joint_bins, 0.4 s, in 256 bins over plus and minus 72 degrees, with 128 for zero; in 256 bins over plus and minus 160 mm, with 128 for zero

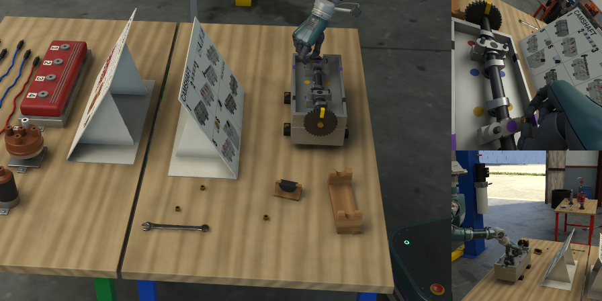R joints 62 81 -75 113 78 -43 5, 491 -286 146, 0 0 -100, 87 49 1, 2, tips 16 35 106, 18 58 109, 7 45 63, -10 43 56, -22 42 51. Torso joints 752. Base. Camera 1231 1380 1308, -21 -74 -64, -96 28 0

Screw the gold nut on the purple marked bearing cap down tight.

126 128 129 134 107 124 160 1 128 128 128 128 128 128 128 128 128 128 128 128 128 128 128 128 128 128 128
